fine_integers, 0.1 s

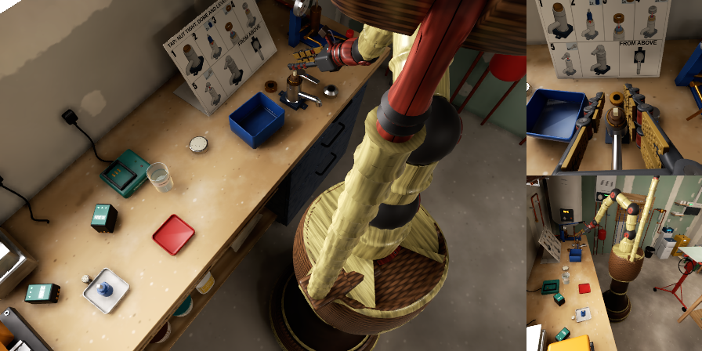R 630 -168 1103, 71 33 -62, 42 -91 -1, 32. Base. Camera -136 375 2048, 42 -22 -88, -50 -87 -2
62975,-16818,110271,-26011,-5593,-12655,3182,0,0,0

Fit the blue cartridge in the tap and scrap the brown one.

62796,-17010,108302,-25972,-5158,-13133,0,-8,1,0
